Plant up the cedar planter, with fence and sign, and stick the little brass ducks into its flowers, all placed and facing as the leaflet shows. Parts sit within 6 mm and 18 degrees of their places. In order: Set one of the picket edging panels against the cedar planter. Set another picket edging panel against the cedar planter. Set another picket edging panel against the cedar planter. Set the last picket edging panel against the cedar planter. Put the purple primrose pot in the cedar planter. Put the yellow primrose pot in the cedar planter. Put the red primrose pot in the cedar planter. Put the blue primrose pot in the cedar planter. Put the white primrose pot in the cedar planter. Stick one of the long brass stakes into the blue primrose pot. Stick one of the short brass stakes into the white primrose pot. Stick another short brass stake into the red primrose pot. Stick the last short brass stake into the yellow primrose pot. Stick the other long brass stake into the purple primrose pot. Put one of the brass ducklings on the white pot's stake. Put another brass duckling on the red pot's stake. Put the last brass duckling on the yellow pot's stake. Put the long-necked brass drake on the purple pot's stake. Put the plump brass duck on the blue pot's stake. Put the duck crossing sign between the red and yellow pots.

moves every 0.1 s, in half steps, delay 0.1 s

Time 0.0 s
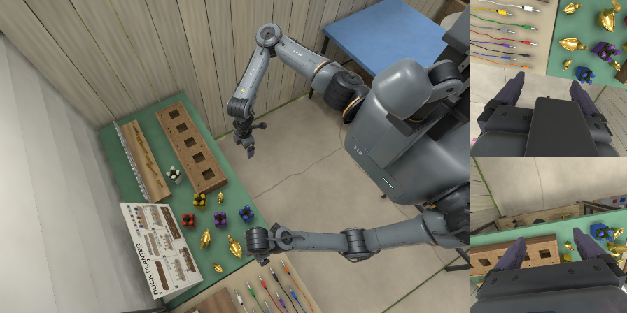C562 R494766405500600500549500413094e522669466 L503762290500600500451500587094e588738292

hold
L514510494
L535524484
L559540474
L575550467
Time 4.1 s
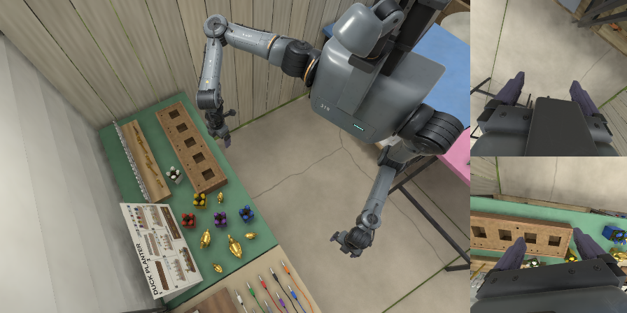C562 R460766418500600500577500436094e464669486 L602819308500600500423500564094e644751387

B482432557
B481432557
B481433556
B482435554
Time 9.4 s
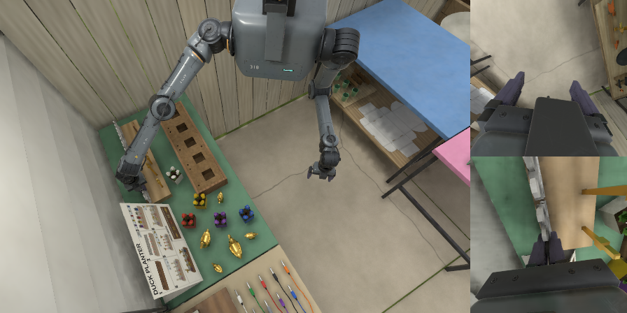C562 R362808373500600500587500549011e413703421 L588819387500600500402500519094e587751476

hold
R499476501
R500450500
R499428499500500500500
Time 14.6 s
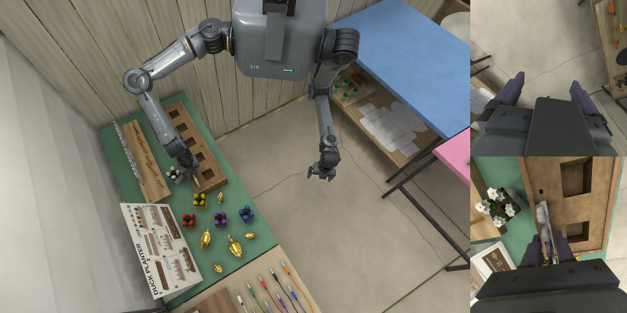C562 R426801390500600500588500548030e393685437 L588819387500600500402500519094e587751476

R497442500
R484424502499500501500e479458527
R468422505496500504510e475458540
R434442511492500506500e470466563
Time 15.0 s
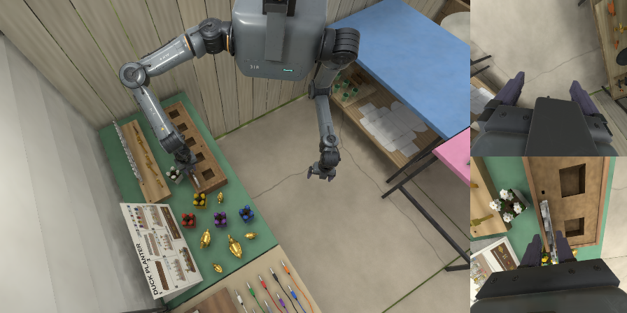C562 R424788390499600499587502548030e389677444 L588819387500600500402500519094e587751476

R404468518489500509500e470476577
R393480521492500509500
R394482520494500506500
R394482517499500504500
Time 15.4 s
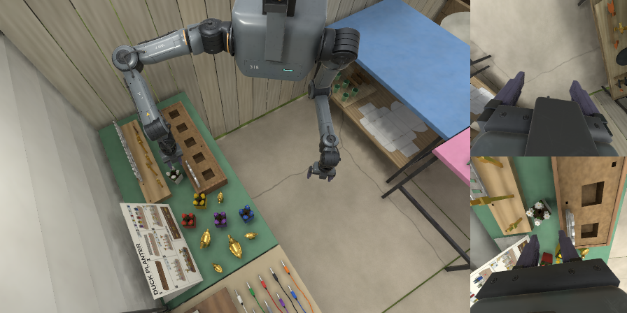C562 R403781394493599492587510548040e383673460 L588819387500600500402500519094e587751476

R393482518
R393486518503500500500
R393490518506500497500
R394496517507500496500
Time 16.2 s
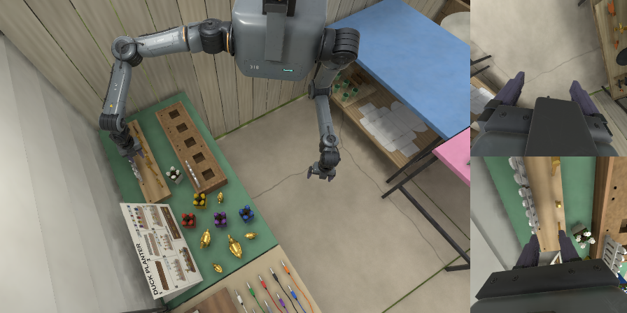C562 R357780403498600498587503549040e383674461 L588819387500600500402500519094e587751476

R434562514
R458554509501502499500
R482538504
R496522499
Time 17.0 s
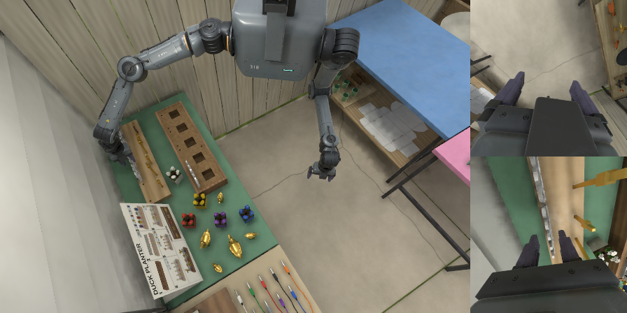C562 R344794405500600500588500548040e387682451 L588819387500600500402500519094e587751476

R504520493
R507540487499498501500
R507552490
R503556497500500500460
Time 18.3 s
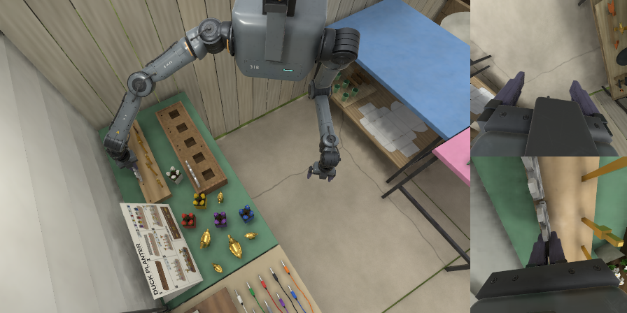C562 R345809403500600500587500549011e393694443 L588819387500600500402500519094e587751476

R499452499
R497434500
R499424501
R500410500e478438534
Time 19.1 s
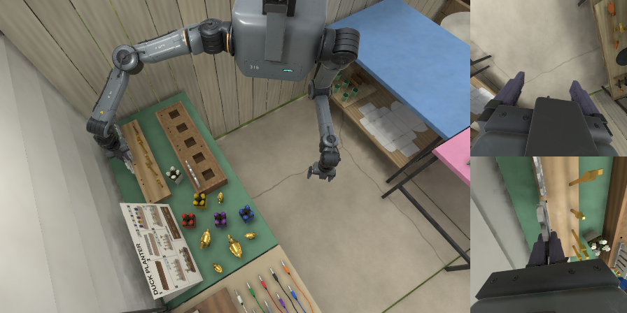C562 R347775403497600498587503549011e383671463 L588819386500600500402500519094e587751476

R555426526487500519500
R568440530488500521500
R577454530488500521500
R585474533487500519500
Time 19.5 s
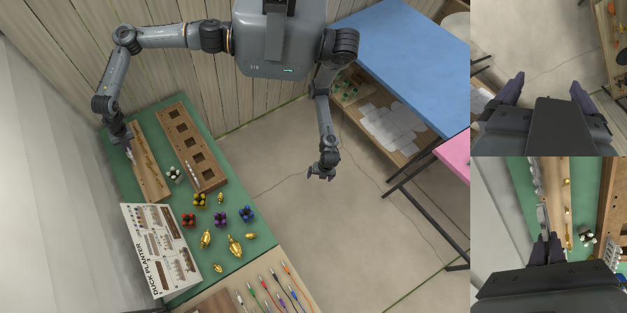C562 R360760409483598490586520548011e382671487 L588819387500600500402500519094e587751476

R590498537490500513500
R588524536
R584542532499500499500
R580556527503500491500
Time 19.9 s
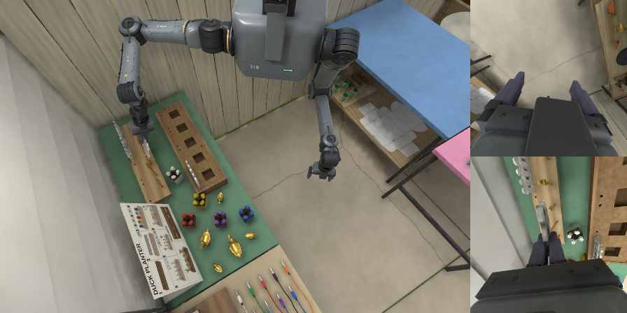C562 R379761416475596484584529546011e384673496 L588819387500600500402500519094e587751476

R578568526505498486500
R577572525510498481500
R574572522515500479500
R567570518517500477500
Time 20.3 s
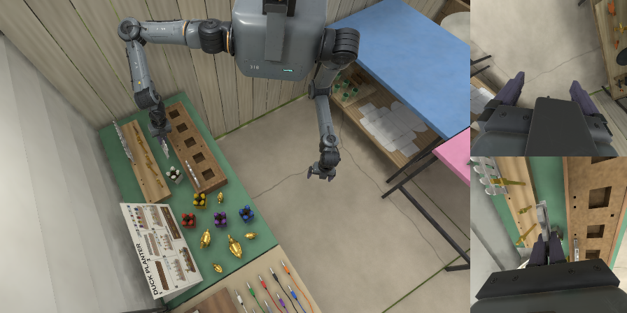C562 R396776422486598490586517548011e383673488 L588819387500600500402500519094e587751476

R557564513517500477500
R534550511511500486500
R516532504504500493500
R504518501
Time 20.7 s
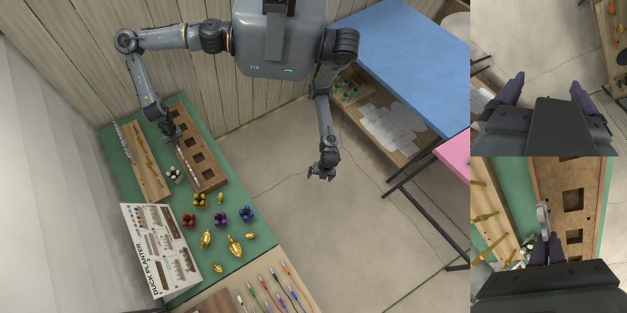C562 R406789424499600500587501549011e382675478 L588819386500600500402500519094e587751476

R499510501
hold
hold
hold
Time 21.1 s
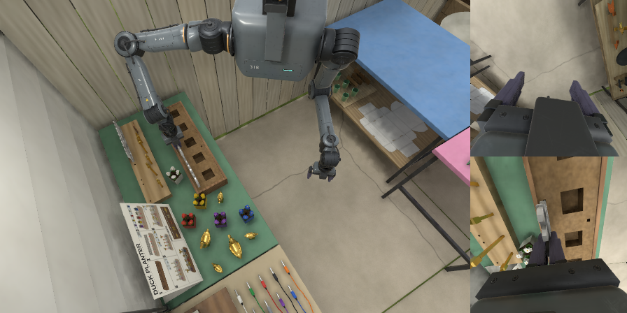C562 R407791425500600500587500549011e382675477 L588819387500600500402500519094e587751476

R510498481
R518500467500502500500
R514506474
R506514491
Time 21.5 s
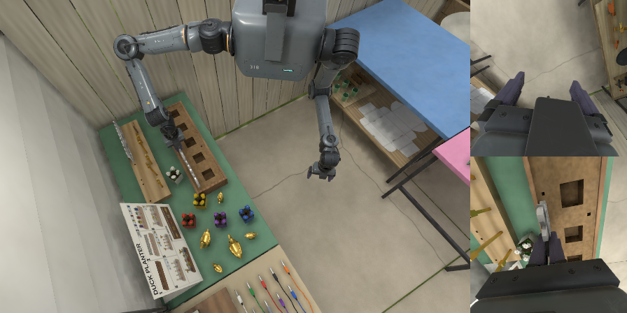C562 R409792420500600500588500548011e382676471 L588819386500600500402500519094e587751476

R501518501
R499518501
R499522499
R500526500
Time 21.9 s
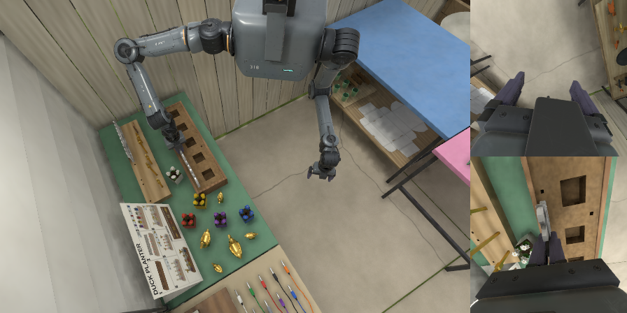C562 R409796420500600500588500548011e382677469 L588819387500600500402500519094e587751476

R500528500
R500526500
R500514500
R500504500
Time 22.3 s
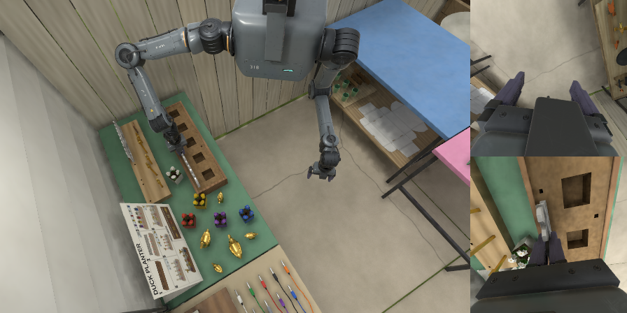C562 R409801420500600500588500548011e383679466 L588819387500600500402500519094e587751476

hold
hold
R500500500500500500519
hold
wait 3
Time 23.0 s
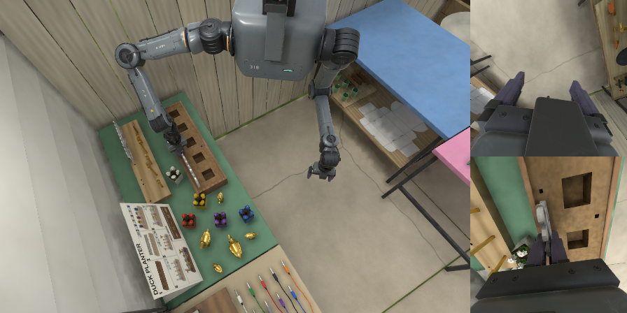C562 R409801420500600500588500548029e383679466 L588819387500600500402500519094e587751476

hold
R500494500
R500470500
R496442499
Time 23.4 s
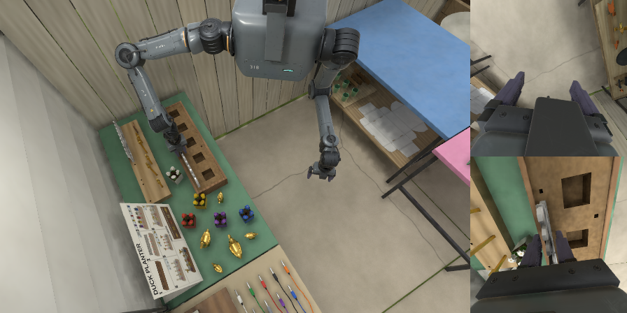C562 R409798420500600500588500548030e383678468 L588819387500600500402500519094e587751476

R482426502497500503500
R462424508496500507510
R431446514493500510500
R404470518492500511500
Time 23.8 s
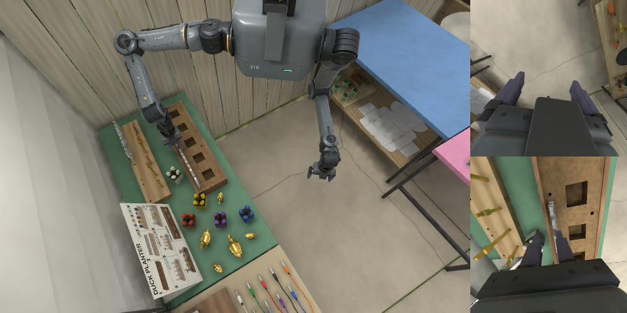C562 R401784421495600496587506548030e382674482 L588819387500600500402500519094e587751476

R390482521494500511500
R390482521497500509500
R393482518501500504500
R393484518
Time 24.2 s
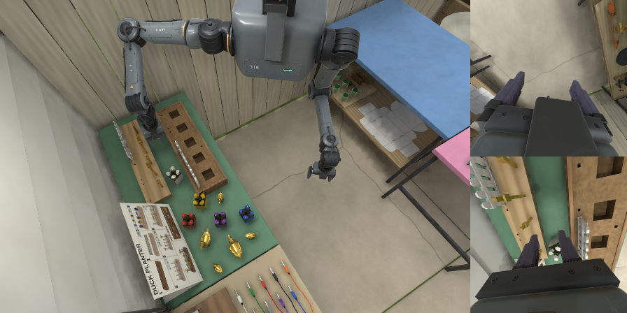C562 R377779426490599494587512548040e383672493 L588819387500600500402500519094e587751476

R393484518503500500500
R393486518504500496500
R394492517506500491500
R397500517506500491500
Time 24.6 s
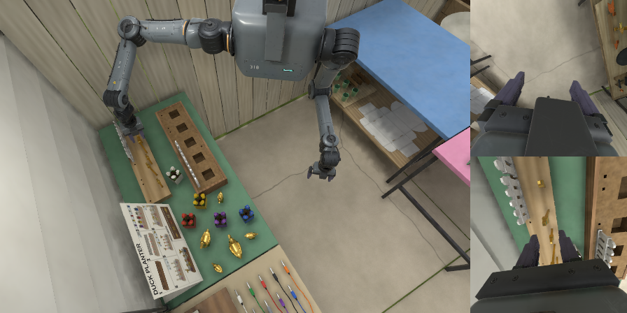C562 R353777431494600497587507549040e383672492 L588819387500600500402500519094e587751476

R400514517506500491500
R407532518504500490500
R422552514e499520415
R438566509
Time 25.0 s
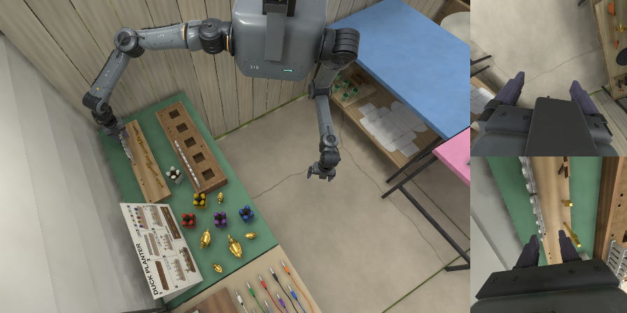C562 R333784434501600500587500549040e382675475 L588819387500600500402500519094e587751476

R462556505
R484542504
R494524503
R499514501
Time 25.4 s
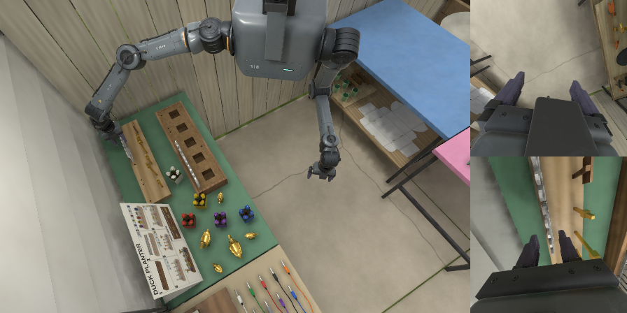C562 R327793435500600499587500549040e383681466 L588819387500600500402500519094e587750476

hold
hold
hold
R503520494
R506540489501502499500
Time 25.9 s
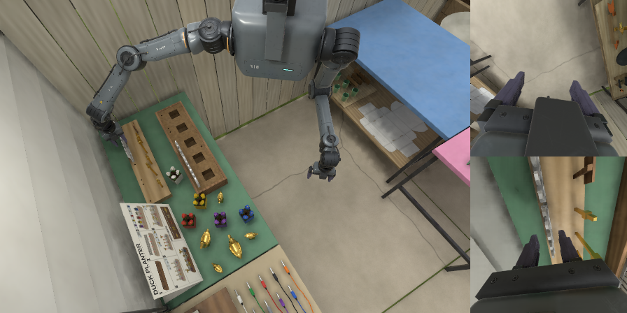C562 R327794435500600499587501549040e384683465 L588819387500600500402500519094e587750476

R507554490
R503556494500500500460
R500546500
R499532501
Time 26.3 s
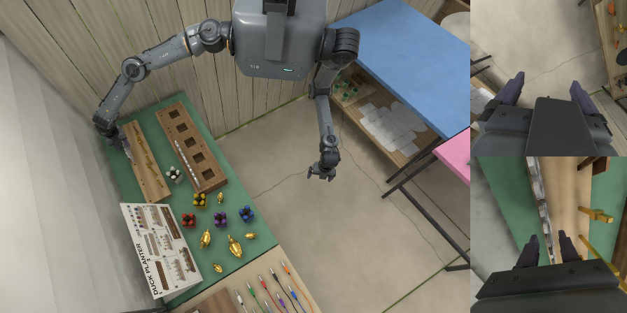C562 R328805433501600500588500548040e387693458 L588819387500600500402500519094e587750476

R499516501
R500504500
hold
hold
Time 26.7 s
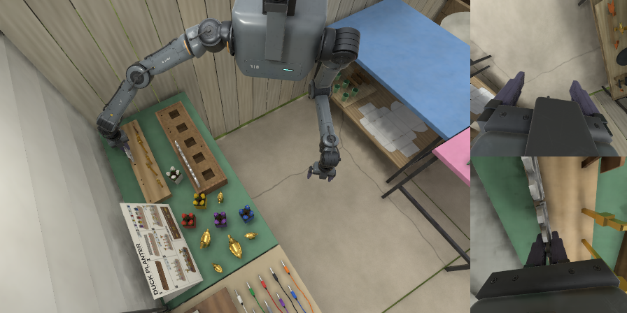C562 R328809434500600500588500548011e388695457 L588819387500600500402500519094e587750476

hold
hold
R499476499
R499450499
R497432500
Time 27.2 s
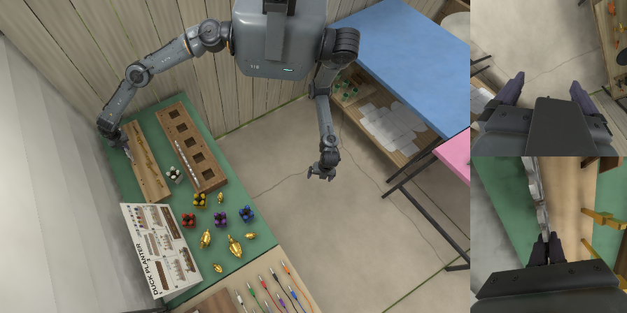C562 R328805433500600500588500548011e386689460 L588819387500600500402500519094e587750476

R500422500
R501410499
R503400500
R510398504500500503500
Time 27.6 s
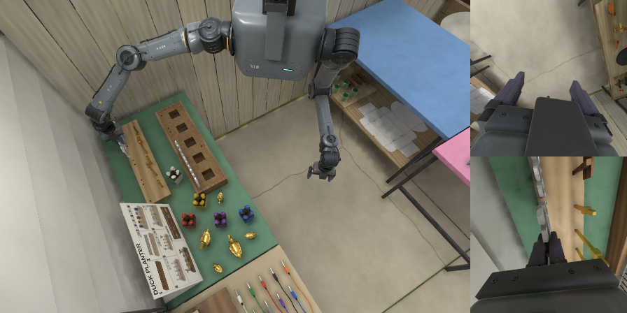C562 R328787433500600500588501548011e382677471 L588819387500600500402500519094e587750476

R521402510499500507500
R541414518497500514500
R558426521495500520500e519500630
R570436523492500523500e528518626
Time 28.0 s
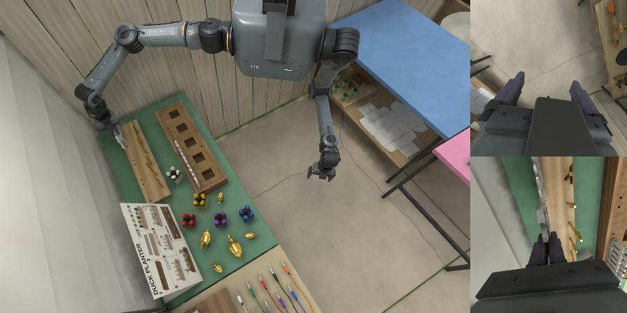C562 R335766436491600498587509548011e384672495 L588819387500600500402500519094e587751476

R575448526493500521500e532514607
R584472529495500517500e532494587
R591498533497500514500e529484573
R591522533e522484552
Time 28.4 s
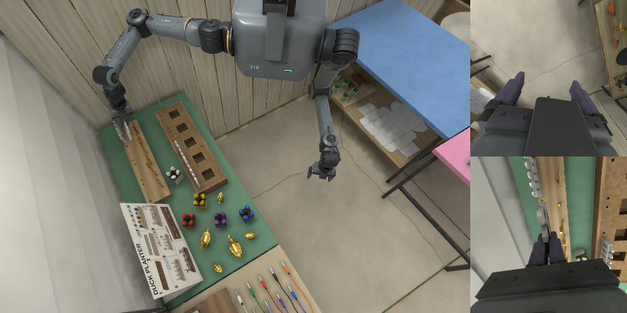C562 R352757442475597493584525547011e391672516 L588819387500600500402500519094e587751476

R585542530e516492532
R578558529501500493500e509498520
R577568527503500486500e504502504
R574574527505500480500e496504493
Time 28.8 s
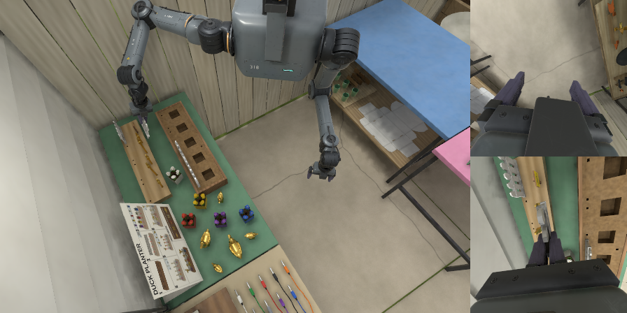C562 R371768448477597494585524548011e393671520 L588819387500600500402500519094e587751476

R572576526507498476500e490502482
R565574525508498474500e485504469
R555566521507500476500e484504468
R534550514505500483500e486504475
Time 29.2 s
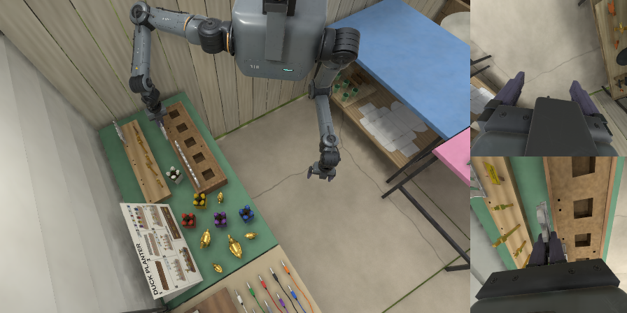C562 R387784454494600499587506549011e390672514 L588819387500600500402500519094e587751476

R514532505503500491500e490502476
R504518501e490492479
R500510500
hold
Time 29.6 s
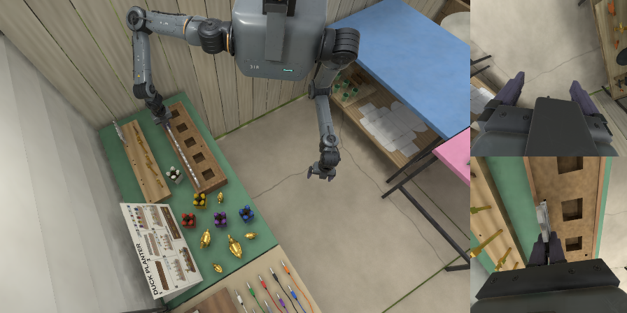C562 R390791455500600501587500549011e388671509 L588819387500600500402500519094e587751476

R500500500
hold
hold
R511500483
R519502469497502500500
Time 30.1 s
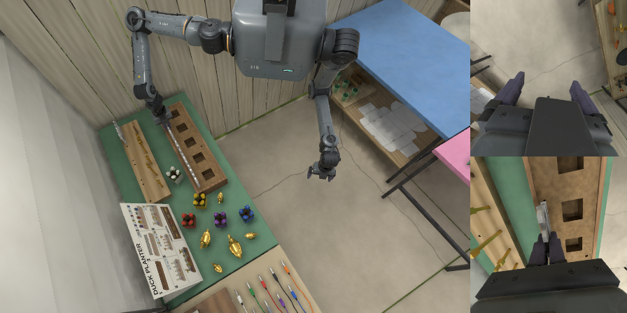C562 R390791455500600500587500549011e388671508 L588819387500600500402500519094e587751476

R515508476
R504514493
R499516501
R500518500e493496479
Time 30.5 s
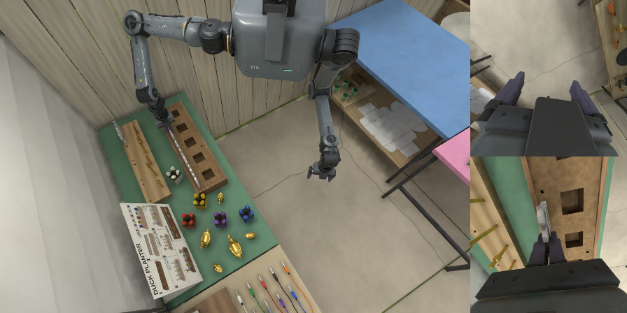C562 R392793450500600499588500548011e386672504 L588819387500600500402500519094e587751476

R500522500
R500526500
R500526500
R500526500
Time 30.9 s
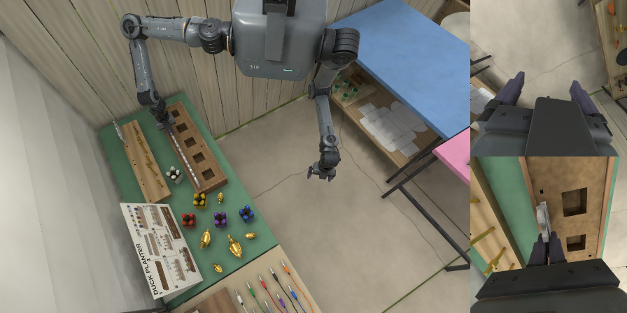C562 R392799450500600499588500548011e385672499 L588819387500600500402500519094e587751476

R500516500
R500504500
hold
hold
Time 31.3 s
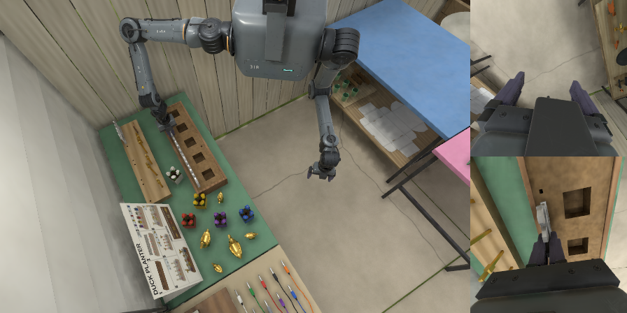C562 R392801450500600499588500548011e384673497 L588819387500600500402500519094e587751476

R500500500500500500519
hold
hold
hold
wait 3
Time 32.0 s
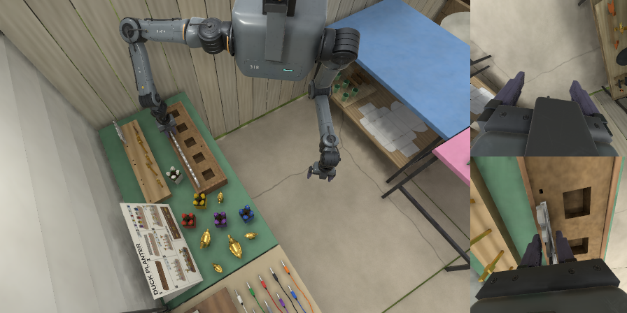C562 R392801450500600499588500548030e384673497 L588819387500600500402500519094e587751476

hold
R500486500
R500458500
R500430500
R500408500
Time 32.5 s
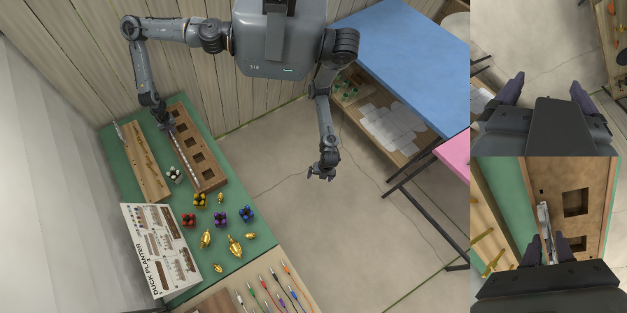C562 R393795450500600499588500548030e386671504 L588819387500600500402500519094e587751476

R500396500
R499394501
R499408501
R500430500
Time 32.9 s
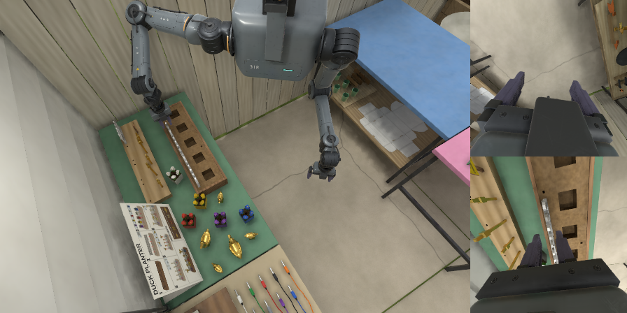C562 R392772450500600499588501548030e391667516 L588819387500600500402500519094e587751476

R501456499
R500480500
hold
hold
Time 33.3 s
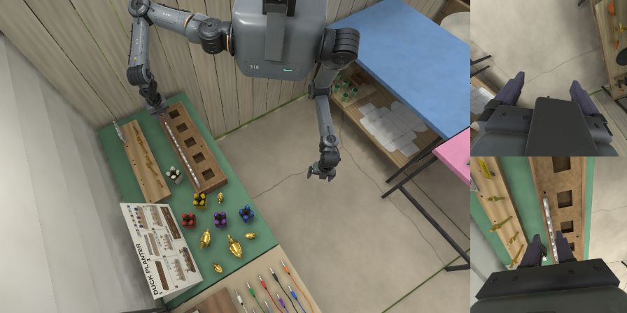C562 R392764451500600499588501548030e392666518 L588819387500600500402500519094e587751476

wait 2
R501502499
hold
R501500499
hold
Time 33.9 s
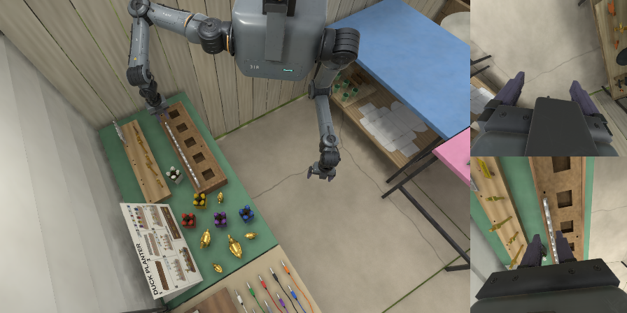C562 R393765450500600499588500548030e392666518 L588819387500600500402500519094e587751476

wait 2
R500510500e499510499 L500510500e500510500
R500524500e499526499 L500526500e500526500
R500538500e499538499 L500538500e500538500
R500548500e499540496 L500548500e501542499
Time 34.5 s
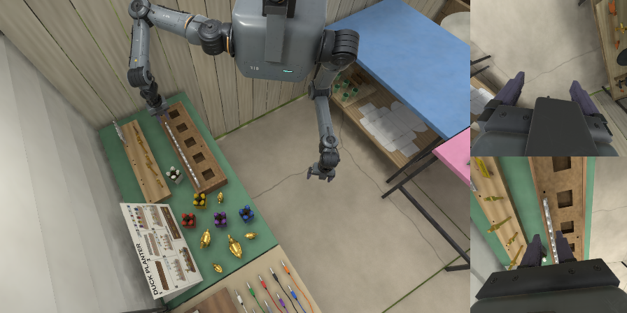C562 R393769450500600499588500548030e392671517 L588823387500600500402500519094e587756476

R499550501e499542496 L500548500e501542499
R500544500e499542499 L501544499e500540500
R500538500e500540500 L500540500e500540500
R500536500e501540501 L499536501e500540500
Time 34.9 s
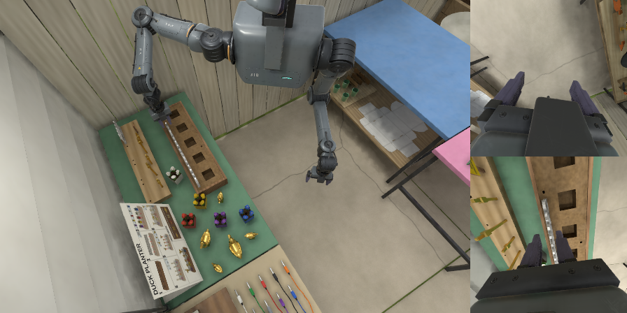C562 R393779450500600499588500548030e392680517 L588834387500600500402500519094e587765476

R500528500e501540504 L501526501e497540503
R500512500e503526506
Re501506504 L499502499
R500500500
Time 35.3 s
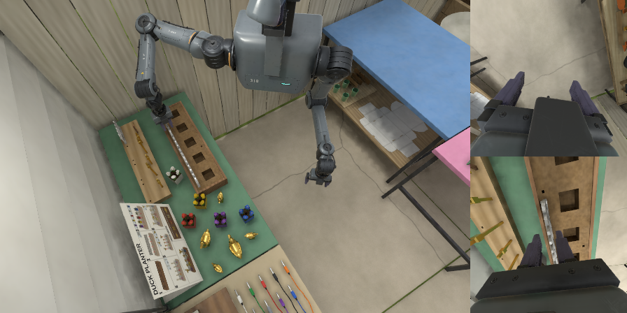C562 R393783450500600499588500548030e392685518 L588838387500600500402500519094e587770476

hold
hold
R483488503499500507510
R463476506497500514500
